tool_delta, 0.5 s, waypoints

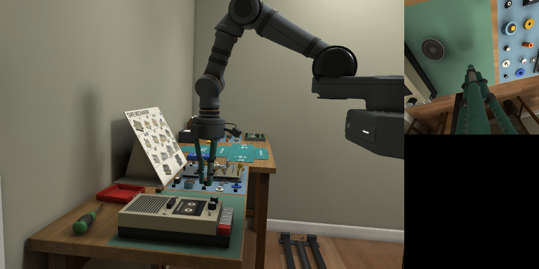R 24 281 1024, 0 100 0, -37 0 93, 18. Base. Camera 350, 0 13 99, 100 -3 0

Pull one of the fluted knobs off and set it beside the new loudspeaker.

R557499549499501500492 B500500500
